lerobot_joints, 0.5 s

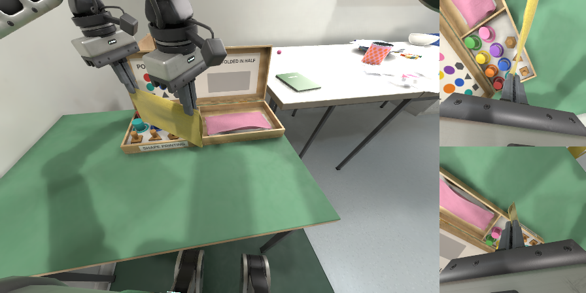R joints 123 -4 -101 78 -61 84 14, 403 92 203, 9 0 -100, -89 46 -8, 3. L joints 102 49 -80 84 -81 104 -80, 494 272 203, 5 -9 -100, -89 46 -8, 2. Torso joints 233. Base. Head 4 47. Camera 120 6 386, 68 5 -73, 7 -100 0
{"right_j1.pos": 122.7, "right_j2.pos": -3.5, "right_j3.pos": -101.3, "right_j4.pos": 77.9, "right_j5.pos": -60.5, "right_j6.pos": 84.1, "right_j7.pos": 14.2, "right_grip.pos": 2, "left_j1.pos": 102.0, "left_j2.pos": 49.2, "left_j3.pos": -80.4, "left_j4.pos": 83.8, "left_j5.pos": -81.4, "left_j6.pos": 104.1, "left_j7.pos": -80.4, "left_grip.pos": 2, "t1.pos": 233.1, "forward.pos": 0.0, "left.pos": 0.0, "turn_left.pos": 0.0, "pan.pos": 4.0, "tilt.pos": 46.9}

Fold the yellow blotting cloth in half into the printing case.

{"right_j1.pos": 122.7, "right_j2.pos": -2.3, "right_j3.pos": -101.5, "right_j4.pos": 79.1, "right_j5.pos": -61.4, "right_j6.pos": 83.6, "right_j7.pos": 13.2, "right_grip.pos": 0, "left_j1.pos": 102.0, "left_j2.pos": 48.9, "left_j3.pos": -80.5, "left_j4.pos": 84.1, "left_j5.pos": -81.7, "left_j6.pos": 103.6, "left_j7.pos": -78.9, "left_grip.pos": 0, "t1.pos": 233.1, "forward.pos": 0.0, "left.pos": 0.0, "turn_left.pos": 0.0, "pan.pos": 4.0, "tilt.pos": 46.9}
